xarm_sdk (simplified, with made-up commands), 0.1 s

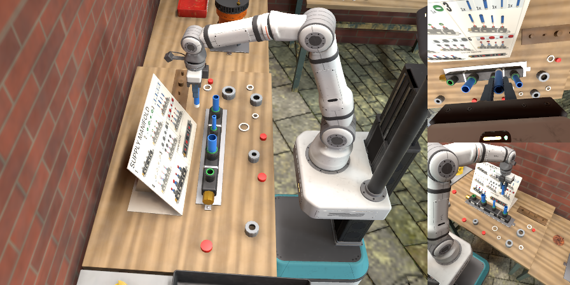R 552 -113 249, 0 -1 -100, -5 -100 1, 19. Base. Camera 476 941 1276, 1 -63 -78, -100 -2 1
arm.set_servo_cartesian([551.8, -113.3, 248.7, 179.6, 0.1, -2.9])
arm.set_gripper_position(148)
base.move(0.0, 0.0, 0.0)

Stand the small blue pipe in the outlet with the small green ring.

arm.set_servo_cartesian([539.5, -61.1, 260.5, 179.9, 0.3, -2.8])
arm.set_gripper_position(85)
base.move(0.2, 0.0, 0.0)
